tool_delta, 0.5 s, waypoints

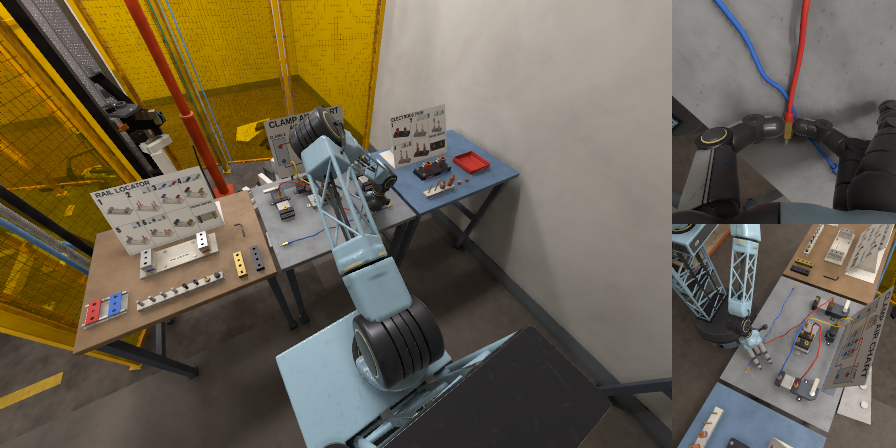R 174 920 812, -11 99 6, 23 -3 97, 9, tips 0 -11 157, 30 121 160, 0 21 160, -30 122 159. Camera 929, 0 77 64, 100 0 0

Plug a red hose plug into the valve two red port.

R504501471500500500491t500504498i500494505m500492497r500492505
